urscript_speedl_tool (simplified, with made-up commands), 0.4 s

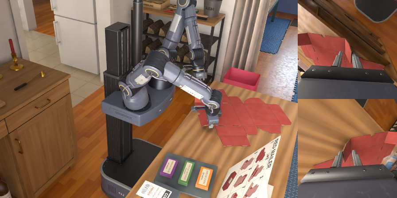R 345 932 1210, 13 91 40, -9 -39 92, 30. L 337 932 1507, 15 91 -39, 3 39 92, 30. Base. Camera 990, 2 55 83, 100 -3 0

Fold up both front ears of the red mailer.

right: speedl(in_tool([0.001, 0.035, -0.013, -0.14, -0.26, -0.11]), a=5)
right: rq_move(185)
left: speedl(in_tool([0.000, -0.036, -0.011, 0.13, -0.26, 0.13]), a=5)
left: rq_move(187)
set_base([0.000, 0.000, 0.000])
